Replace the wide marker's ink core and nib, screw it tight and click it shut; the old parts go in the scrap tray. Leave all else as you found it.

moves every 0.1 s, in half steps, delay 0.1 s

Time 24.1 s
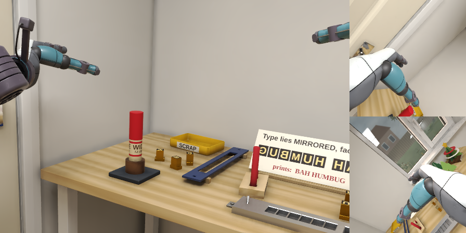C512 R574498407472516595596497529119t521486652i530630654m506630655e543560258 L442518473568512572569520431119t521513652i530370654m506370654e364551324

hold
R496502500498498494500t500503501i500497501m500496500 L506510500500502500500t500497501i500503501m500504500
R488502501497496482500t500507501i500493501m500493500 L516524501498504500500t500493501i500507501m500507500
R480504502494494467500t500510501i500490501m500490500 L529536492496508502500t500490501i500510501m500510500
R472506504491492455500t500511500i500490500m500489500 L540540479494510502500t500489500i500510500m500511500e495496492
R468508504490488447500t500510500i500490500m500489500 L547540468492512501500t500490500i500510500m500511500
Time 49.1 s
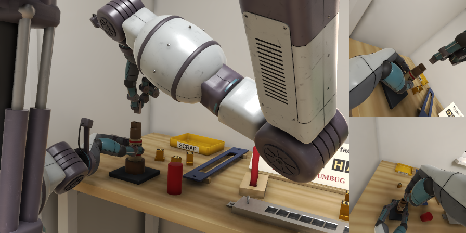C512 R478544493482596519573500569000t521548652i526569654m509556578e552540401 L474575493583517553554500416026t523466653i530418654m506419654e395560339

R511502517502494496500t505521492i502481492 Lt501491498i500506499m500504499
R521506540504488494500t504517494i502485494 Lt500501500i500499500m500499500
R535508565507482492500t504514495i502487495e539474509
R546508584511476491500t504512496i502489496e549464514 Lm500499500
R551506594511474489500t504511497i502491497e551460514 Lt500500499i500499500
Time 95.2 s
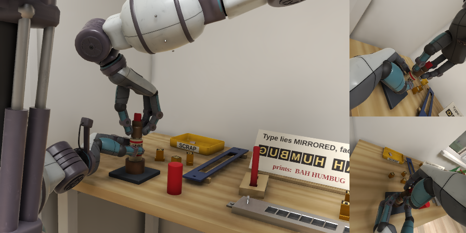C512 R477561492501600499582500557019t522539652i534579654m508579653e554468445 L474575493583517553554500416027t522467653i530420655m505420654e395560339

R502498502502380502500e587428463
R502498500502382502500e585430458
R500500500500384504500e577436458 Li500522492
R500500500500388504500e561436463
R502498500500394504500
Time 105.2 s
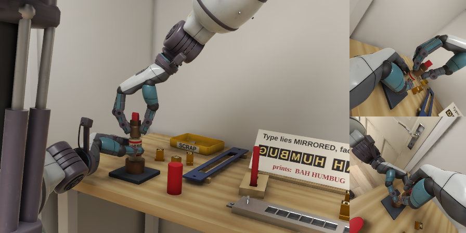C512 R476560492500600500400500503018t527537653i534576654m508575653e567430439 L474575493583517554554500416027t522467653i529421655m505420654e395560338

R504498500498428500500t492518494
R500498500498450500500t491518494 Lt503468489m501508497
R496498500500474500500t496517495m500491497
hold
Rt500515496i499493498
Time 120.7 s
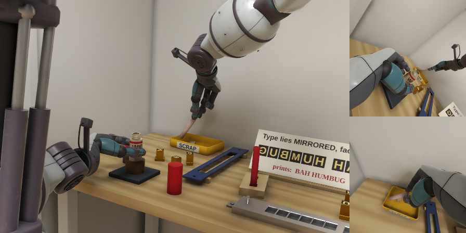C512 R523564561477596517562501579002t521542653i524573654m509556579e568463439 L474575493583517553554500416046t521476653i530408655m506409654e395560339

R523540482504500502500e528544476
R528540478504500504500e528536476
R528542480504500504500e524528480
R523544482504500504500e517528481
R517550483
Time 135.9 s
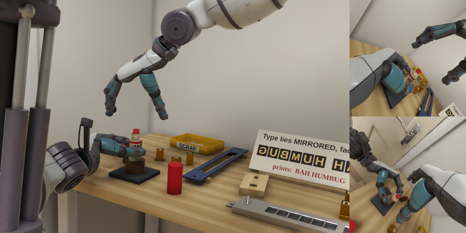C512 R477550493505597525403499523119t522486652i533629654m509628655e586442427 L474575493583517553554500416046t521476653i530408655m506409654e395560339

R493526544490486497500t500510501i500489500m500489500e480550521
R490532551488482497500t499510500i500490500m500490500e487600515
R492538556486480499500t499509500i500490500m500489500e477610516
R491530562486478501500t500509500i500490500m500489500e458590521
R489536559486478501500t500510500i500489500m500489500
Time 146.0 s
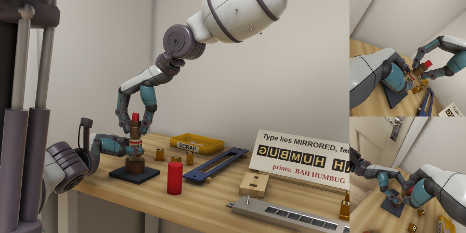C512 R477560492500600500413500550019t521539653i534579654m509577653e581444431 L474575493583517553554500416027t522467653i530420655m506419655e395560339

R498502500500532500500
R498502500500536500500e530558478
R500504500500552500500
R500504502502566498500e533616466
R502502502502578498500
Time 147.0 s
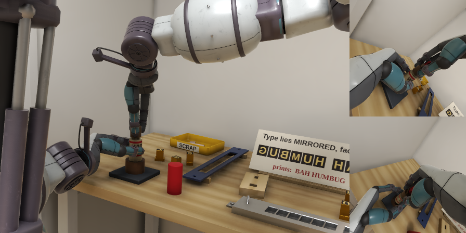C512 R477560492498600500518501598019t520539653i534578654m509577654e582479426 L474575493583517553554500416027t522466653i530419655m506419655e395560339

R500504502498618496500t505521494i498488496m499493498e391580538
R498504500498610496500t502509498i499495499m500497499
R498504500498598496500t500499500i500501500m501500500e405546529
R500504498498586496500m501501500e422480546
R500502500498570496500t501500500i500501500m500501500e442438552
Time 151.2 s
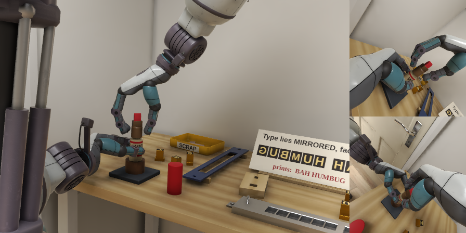C512 R477560492499600500400499505037t522529653i533587654m509585655e550420444 L474575493583517553554500416027t522467653i530420655m506419655e395560338

R504500502500426498500t500510500i500490500m500494500e507560511
R502500502498450498500t499498500i500496500m500494500e507550509
R498500500498474500500i500495500m500499500
R498500500t500507498i500497499m499496498
Rt501519496i499493498m499492497
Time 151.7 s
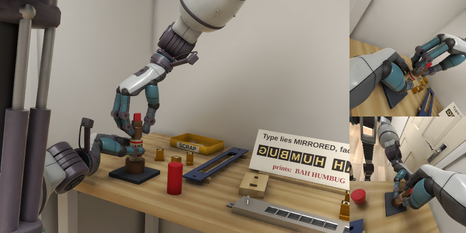C512 R477561492500600500409500458025t522532654i533577655m510577655e551429446 L474575493583517553554500416027t522467653i530420655m506419655e395560339

Rt501521495i499493497m499491496
Ri499492497
R498500500500510500500i499491497m500491496e510500495
R498500500500540500500e531492484
R498500500500572500500t501518495 Lt502476493
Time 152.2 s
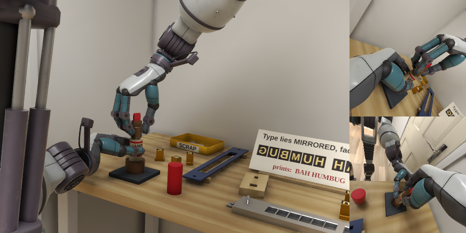C512 R477561492500600500408500460020t522536653i534576654m509576654e552430446 L474575493583517553554500416027t522467653i530420655m506419655e395560339

R500500498502598500500t502519495
R500500498502612502500t502522494i498491497m499490496
R498500500502618502500t502524492i498489496m499488495
R498500502502618502500t503526492
R498500502502618500500
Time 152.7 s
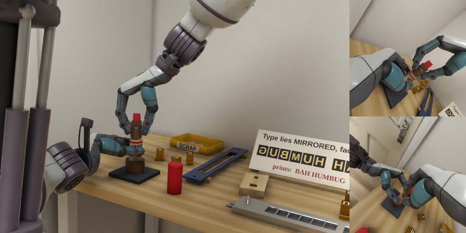C512 R477561492500600499415500553019t521536653i534575654m509576654e558418440 L474575493583517553554500416027t522467653i530420655m506419655e395560339

R498500500502616500500e459486513
R498500500502610500500e462508519
R498500502502602498500e488546519
R498502500500600498500
R500500500500598498500e498586520
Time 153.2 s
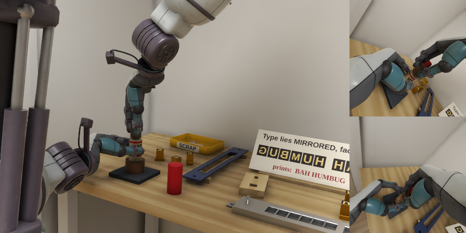C512 R477561492499600500488500599019t521536653i534575654m509576654e552420443 L474575493583517553554500416027t522467653i530420655m506419655e395560339

R498500502502596498500e503606516
R498502500500590498500e495608516
R496500500500586498500t504524492e485604515
R496502500500584498500t502512497i499495499m499494498e481604513
R496502500500586498500t500499500i499500500m500499500e484618505
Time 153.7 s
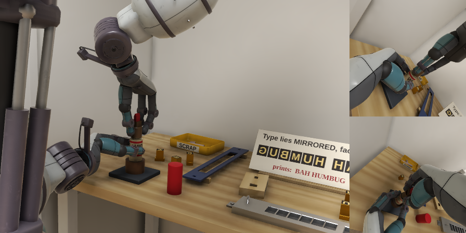C512 R477561492499600500566500575019t521537653i534575654m509577654e552444447 L474575493583517553554500416027t522467653i530420655m506419655e395560339

R498500502500584498500i500501500m500501500
R498504500498572500500t500499500e478600496
R496502500500556500500i500501500m500501500e487598489
R498504498500534500500t500499500i500501500m500500499e493576489
R498502500500514500500t500495500i500506500m500505499
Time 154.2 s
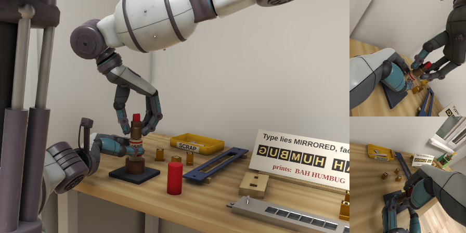C512 R477561492500600500599500515024t520535653i534578654m509580655e548473446 L474575493583517553554500416027t522467653i530420655m506419655e395560338

R498502500t501492500i500511500m500510499
Rt501494500i500509500m500510499
Rm500505500
R500500500500498500500
R500500502500474500500i499500500m500499501
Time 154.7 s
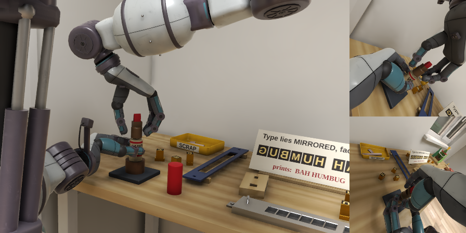C512 R477561492500600500599500512041t521528653i534588654m509590654e548474446 L474575493583517553554500416027t522467653i530420655m506419655e395560339

R500500502500440500500
R502500500500410500500e547438494
R502500500500392500500
R502498500500384500500e576420476
R502498498500382502500e583424466
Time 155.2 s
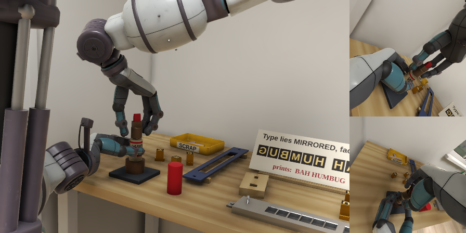C512 R476561493501600500577500564041t521527653i533588654m509589655e556464445 L474575493583517553554500416027t522467653i530420655m506419655e395560339

R504496498500382502500e585426458
R504498498500382504500e580434456
R502498500500386504500e563434461
R502498500500394504500e538430473
R502498500500402504500e505418490
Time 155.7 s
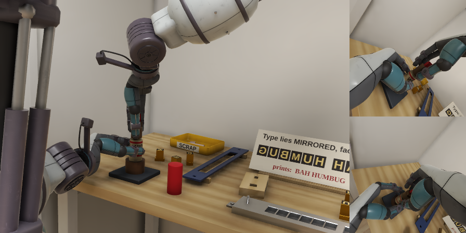C512 R477561492502600500473501596041t521527653i533588654m509589655e575441436 L475575493583517553554500416027t522467653i530420655m506419655e395560339

R502498500500408504500
R500498502500414504500
R500496504498424502500
R500496504498436502500
R500496502498444502500e416452524
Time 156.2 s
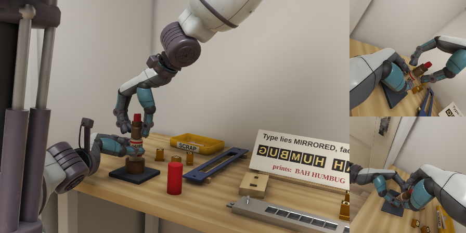C512 R477561492500600501417500556041t521527653i533588654m509589655e563422439 L475575493583517553554500416027t522467653i530420655m506419655e395560338

R502500500498446500500e449486516
R504500500498440500500t500503500i500499500m500497500e467506513
R504500500498426500500t500506500i500495500m500494500e481528515
R500500498498412500500t500509500i500492500m500491500e495554518
R502502500498420498500t500510500i500490500m500494500e505562514
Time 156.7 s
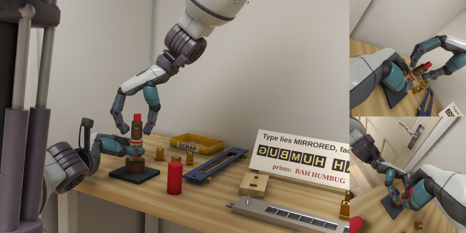C512 R477560492499600501400499503036t521530653i533586654m509586655e550419444 L475575493583517553554500416027t522467653i530420655m506419655e395560339

R504502502500440498500t500499500i500496500m500494500e507558511
R502500502500466500500i500496501m500494500
R498500502498486500500i500501500m500498499
Rt500510498i500497499m500497498
R498500500t501518496i499495498m499495497
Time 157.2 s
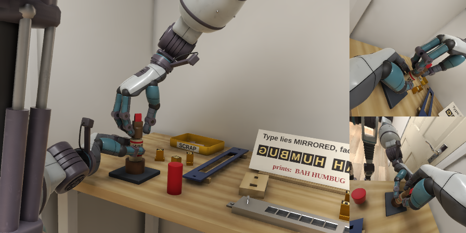C512 R477561492500600500409500458026t521532653i533578655m509577655e551429446 L475575493583517553554500416027t522467653i530420655m506419655e395560339

Rt501514497m499496498
R500498500500502500500t501514497i499494498m499495498e510504497
R500500500500528500500t501516496i499492498m500493497e541510485
R500500500502560500500t502517495e562498475
R500498500502590500500t502519495i499491497m500492497
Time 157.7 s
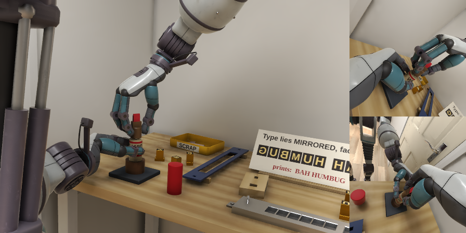C512 R477561492500600499405500470020t521536653i533577654m509577654e557430444 L474575493583517553554500416027t522467653i530420655m506419655e395560339

R498500500502606502500t503521494i499490497m499491497
R496498500502616502500t503523493i498489496m499490496 Lt501476493m500511495
R498500500502618502500t504525492
R498500502502612500500
R500500502502604500500
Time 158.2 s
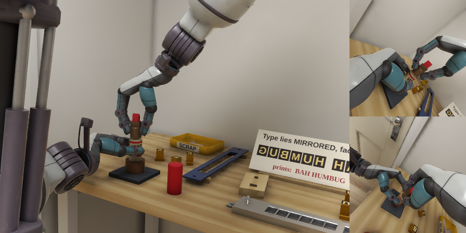C512 R477561492500600499416500554019t520536653i533576654m508576654e558418440 L474575493583517553554500416027t522467653i530420655m505419655e395560339

R498498502502602500500e473502512
R498500502502602498500e487530515
R500500500500602498500e495554518
R498500500500600498500e499574518
R498500500500596498500e498590520
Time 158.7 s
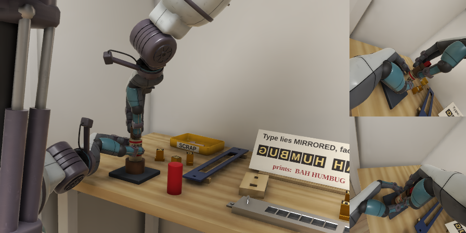C512 R477561492499600499502501600019t520537653i533576654m508576654e553425444 L474575493583517553554500416027t522467653i530420655m505419655e395560339

R498500500500592498500e497602518
R496502500500590498500e486602519
R496500502500588498500t504520494i499491497m500492496e481606515
R496502500500586498500t502507498i500497499m500497499e483618509
R496502500500586498500t500499500i499500500m500499500e478612504
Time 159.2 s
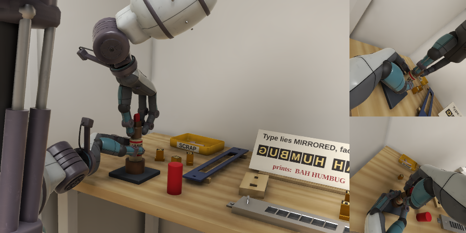C512 R477561492499600500569501573019t520537653i533577654m508576654e552445447 L474575493583517553554500416027t522467653i530420655m505419655e395560339

R498502500498582498500i500501500m499500500
R496500500498568498500t500499500m500501500e476588498
R494502500498550500500i500501500e487594489
R498506498500528500500t501498500i500503500m500501499
R500502500t501494500i500507500m500506499
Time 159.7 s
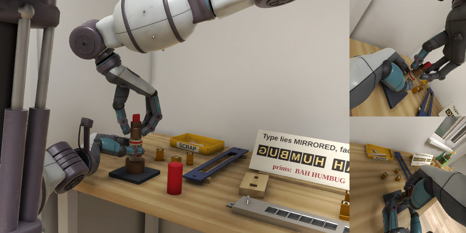C512 R477561492500600500599500516024t519535653i534578654m508580654e548471447 L474575493583517553554500416027t521467653i530420655m505419655e395560338

Rt501493500i500509500m500510499
Rt501495500m501509500
Rm501504501
hold
R500500500498480500500e512506495
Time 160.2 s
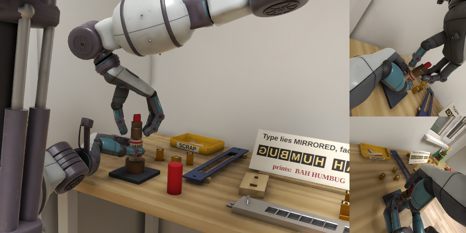C512 R476561492500600500599500512040t521528653i533588654m509590654e548473446 L475575493583517553554500416027t521467653i530420655m505419655e395560339

R500500502500448500500m500499500
R500500500500416500500
R502498500502394500500
R502498500500384500500
R502498498500382502500e589436465
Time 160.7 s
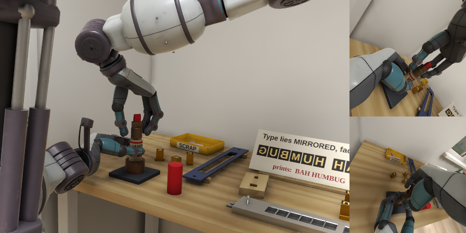C512 R476561493501600500579500561040t521528653i533588654m509589654e556467444 L475575493583517553554500416027t521467653i530420655m505419655e395560339

R502498498500382502500e589432459
R504498498500380504500e584432456
R504498500500384504500e569430459
R504498500500394504500e544428471
R502496500500402504500e511416487
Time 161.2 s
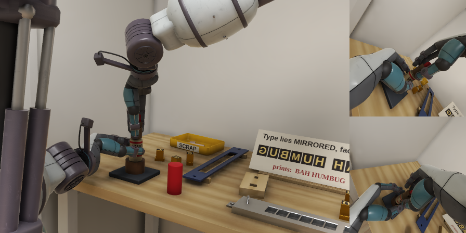C512 R477562492502600499486501599040t521528653i533588654m509589654e575449436 L475575493583517553554500416027t521467653i530420655m505419655e395560339

R502498500500410504500
R500496502500416504500
R500498502498424502500
R500494504500434502500
R502494504500444502500e402432528
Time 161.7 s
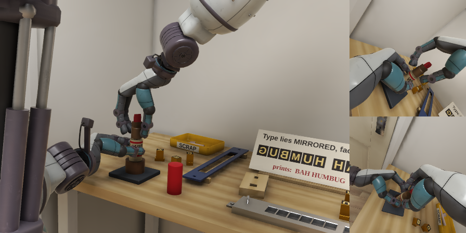C512 R477562492501600501420500559040t521528653i533588654m509589654e565425438 L475575493583517553554500416027t521467653i530420655m505419655e395560338

R502498500498448502500e434470521
R504500500496450500500t501499500i500501500e461494515
R504500500498438498500t501503500i500498500m500496500e475514514
R502498500500420498500t500506500i500494500m500493500e487536515
R502500500498412498500t500510500i500491500m500490500e499558516
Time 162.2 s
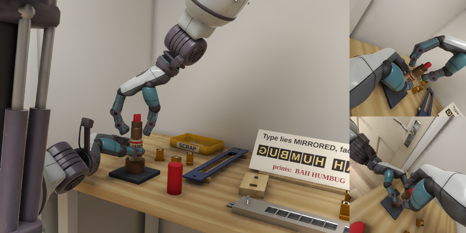C512 R477561492499600501401499512040t521528653i533588654m509588654e551418443 L475575493583517553554500416027t521467653i530420655m505419655e395560339

R504502500498426498500t500510500i500489500m500495500e505564512
R504502502498450500500t500497500i500496500m500495500e505552508
R500498502498476500500i500496500m500495500
R496500500498492500500t500506499i500498500m500497499
Rt501518496i499494498m499494497
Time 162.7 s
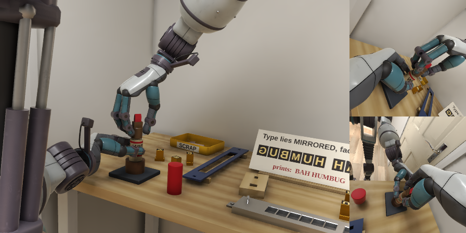C512 R477561492500600500409500459026t522532653i534578654m509578655e551430446 L475575493583517553554500416027t521467653i530420655m505419655e395560339

Rt502525494i498491497m499492496
Rt501517495i499492497m499493497
R500500500500510500500i499491497m500492497e519504493
R500500500500540500500t501517495e552508480
R500500500502572500500i498491497
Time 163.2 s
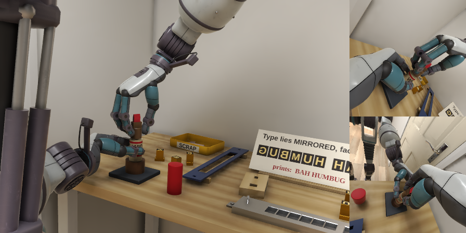C512 R477561492500600500408500460020t522537653i534577654m509577654e552430446 L474575493583517553554500416027t521467653i530420655m505419655e395560338

R500498500502598502500t502520494i498490497m499491496
R498498500502612502500t503522494i498489497m499490496
R496500500500618502500t503524493m499489496
R496500502502616500500
R498500502502608500500t503525492i498489496m500490496e451456508
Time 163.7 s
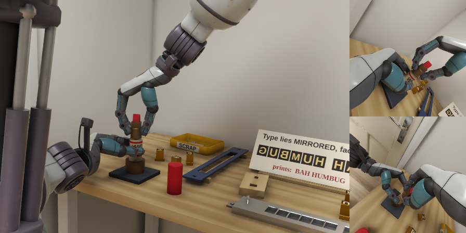C512 R477561492500600499415500553019t521536653i534576654m508576654e557417441 L474575493583517553554500416027t521467653i530420655m505419655e395560339

R498500502502602500500e461484511
R498500502502600500500e483518513
R498500502502602498500e503552514
R498500500500600498500e503570518
R498500500500598498500e498582520
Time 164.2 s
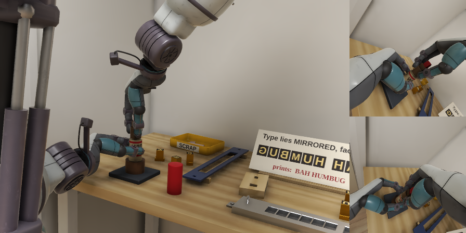C512 R477561492499600500482500598019t520536653i533575654m509576654e553419443 L474575493583517553554500416027t522467653i530420655m505419655e395560339

R494502502500594498500e492594519
R494500502500592498500e484596519
R494500500500588498500e483602517
R494502500500586498500t503515496i499494498m499493497e481608515
R496502500500586498500t501502500i500499500m500499500e483620507
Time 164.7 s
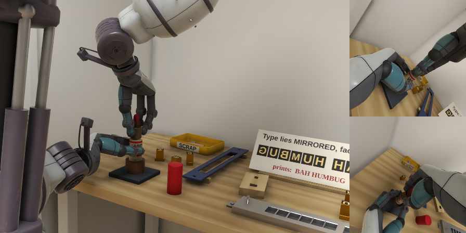C512 R477561492499600500562501579019t519537653i533576654m509576654e552442447 L474575493583517553554500416027t522467653i530420655m505419655e395560339

R496502502500586500500t500499500i500501500m501500500
R496502502500576500500m501500500e472590500
R494502502498562500500t500499500m500500499e478592494
R494504500498542500500i500501500m499500499e489582489
Rt501496500i500504500m499502499
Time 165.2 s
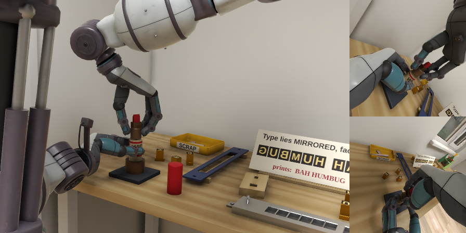C512 R477561492500600500598500520024t519535653i534577654m510580655e548468447 L474575493583517553554500416027t521467653i530420655m505419655e395560339

R498502500500504500500t501493500i500510500m499508499
Rt502493500i500511500m500509499
Rt501496500i500507500m500508500
Rt501499500m500502500
Rm500499500
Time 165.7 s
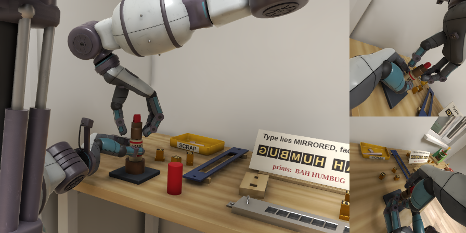C512 R476561492500600500599500512041t521528653i534588654m509589654e547474446 L474575493583517553554500416027t521467653i530420655m505419655e395560339

R500500502m500498500
hold
R500500502
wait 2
R500500500500468500500e519498493 Lm501510496
R500500500500432500500
R502500500502404500500
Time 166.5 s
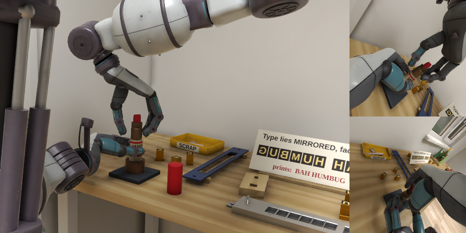C512 R476561493500600500598500520040t521528653i534589654m509588654e548474446 L474575493583517553554500416027t521467653i530420655m505419655e395560338

R502498500502388500500
R502498498500382500500
R504498498500380502500e591434463
R504500498500382502500e587432459
R504498498500386502500e577432458
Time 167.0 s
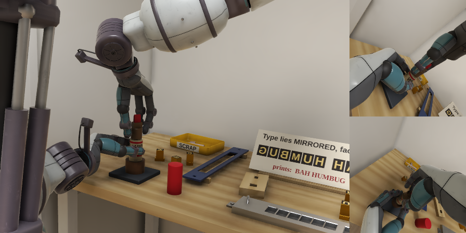C512 R476561493501600499540500592040t521528653i534589654m509588654e566459441 L475575493583517553554500416027t521467653i530420655m506419655e395560339

R502498498500392504500e559432464
R502498498500396504500
R502498498500404504500e502412494
R502498500500412504500
R500498502498418504500
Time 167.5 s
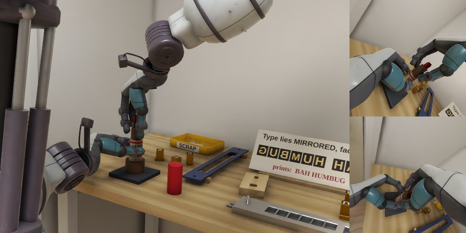C512 R477562492501600500448500586040t521528653i534589654m509588654e576440435 L475575493583517553554500416027t521467653i530420655m506419655e395560339

R500498502498428502500
R502494504500440502500
R502496500498450502500e412444523
R502498500498454500500e442476518
R504500498498454498500e467496513
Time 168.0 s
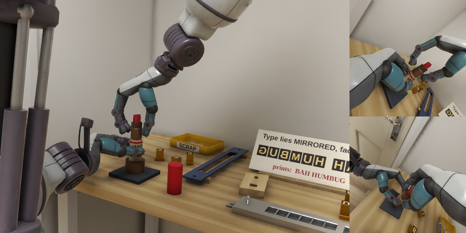C512 R476561493499600501409499541040t521528653i534589654m509588654e555417442 L474575493583517553554500416027t521467653i530420655m506419655e395560338

R502502498498444500500t500502500i500498500m500498500e481516513
R502498500498424500500t500506500i500495500m500495500e489536513
R502500500500412498500t500509500i500491500m500492500e499558514
R502504500498424498500t500511500i500490500m500490500e507566513
R502502500498446500500t500501500i500501500m500501500e507556509
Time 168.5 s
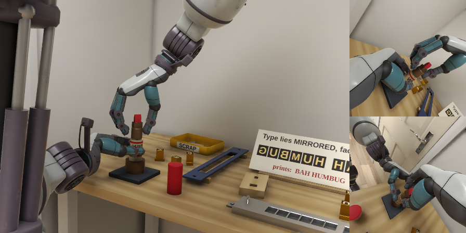C512 R477561492500600501402500482031t521532653i534584654m509584654e551423445 L475575493583517553554500416027t521467653i530420655m506419655e395560339

R500500502498470500500t501506498i499501499m500501499
Rt502514495i499497498m500497498
Rt502521493i499492498m500492497
Rt501518494i499492498
Rt501520494i499489497m499491497
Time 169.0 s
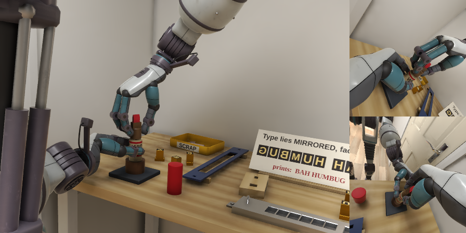C512 R477561492500600500409500458020t523540652i533581654m509579653e551431446 L474575492583517553554500416027t521467653i530420655m506419655e395560338

R498498500502506500500t501519494e514504497
R498498500502534500500i499489497e535496487
R498500500500566500500t501520494
R498498500500594502500
R496500500502610502500
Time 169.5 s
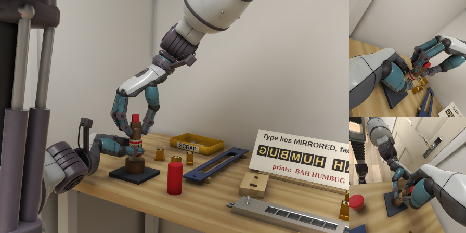C512 R477561492501600500402501480019t522539652i534580653m508578653e556429444 L474575493583517553554500416027t521467653i530420655m506419655e395560339

R496500500502616502500
R496500502502618500500
R496500504502620500500t503522493i498491498m500493498
R496500504502618500500
R496500502502612500500e473514516
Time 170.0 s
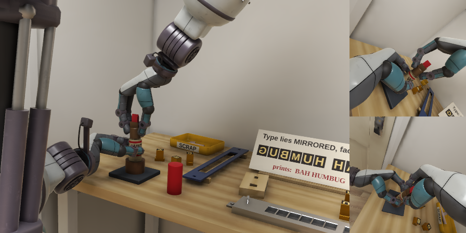C512 R477561492500600499441501580019t521539652i533579654m508578653e553416442 L474575493583517553554500416027t522466653i530419656m506419655e395560339

R496502502502606498500e489546517
R498502502502602498500e501572518
R498502502502598498500e500586520
R496502502500594498500e500604520
R496502502500592498500e488602519
